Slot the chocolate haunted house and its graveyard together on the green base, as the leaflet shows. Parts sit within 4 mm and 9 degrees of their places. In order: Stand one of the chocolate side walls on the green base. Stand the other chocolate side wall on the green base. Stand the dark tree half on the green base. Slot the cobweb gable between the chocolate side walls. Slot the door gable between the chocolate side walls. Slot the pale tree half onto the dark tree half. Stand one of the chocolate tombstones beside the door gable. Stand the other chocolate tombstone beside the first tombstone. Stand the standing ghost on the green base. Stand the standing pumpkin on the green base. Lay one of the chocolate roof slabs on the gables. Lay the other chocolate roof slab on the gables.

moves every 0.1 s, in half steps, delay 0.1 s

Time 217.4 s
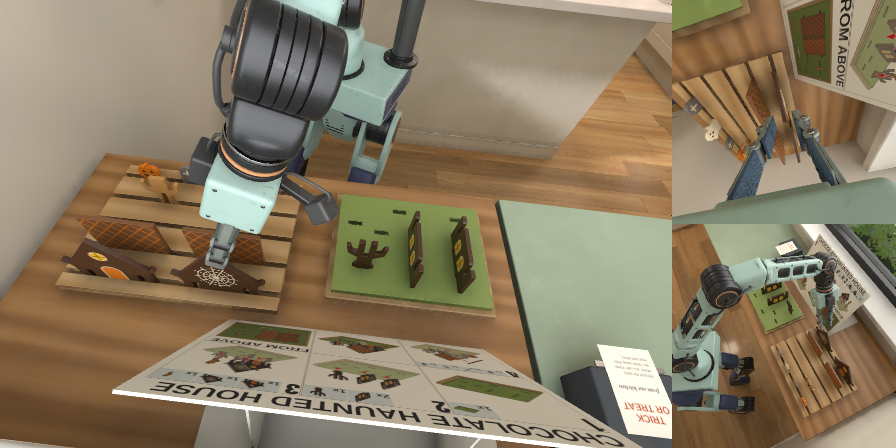C555 R465597307463593503490499401030e498511389

R479552505
R480550503
R484542503e484510492
R489530502
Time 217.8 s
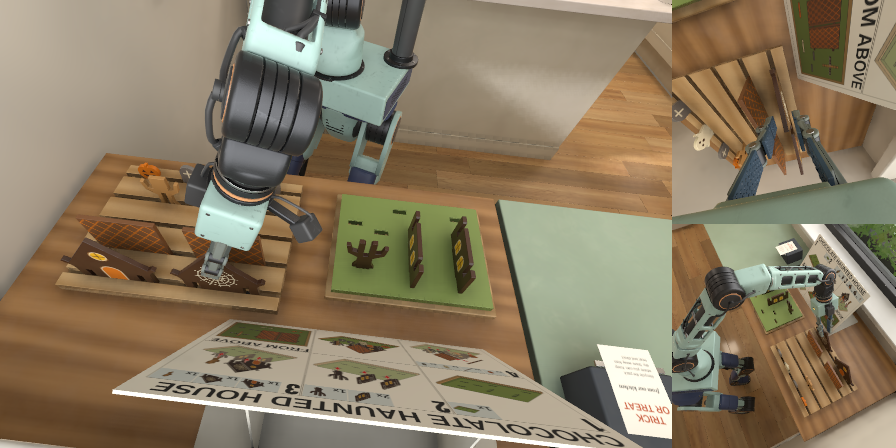C555 R461607308463593503490499401030e497513388

R496514500
hold
hold
R500500500500500500470
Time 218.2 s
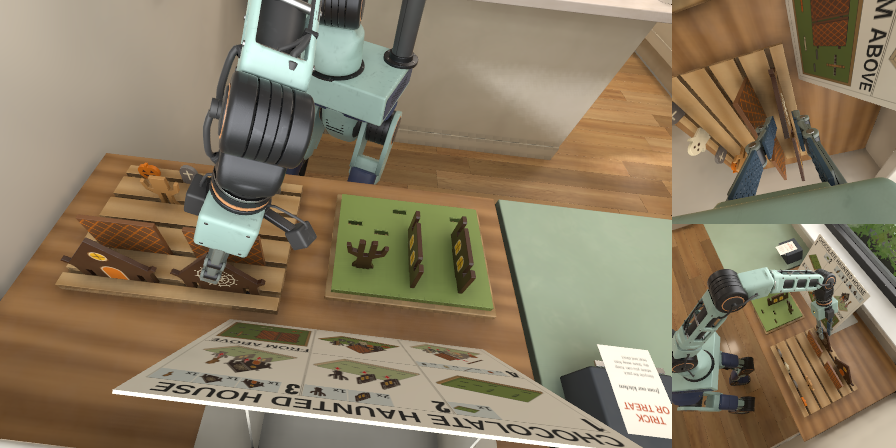C555 R461610308463593503490499401030e495514387

hold
hold
hold
hold
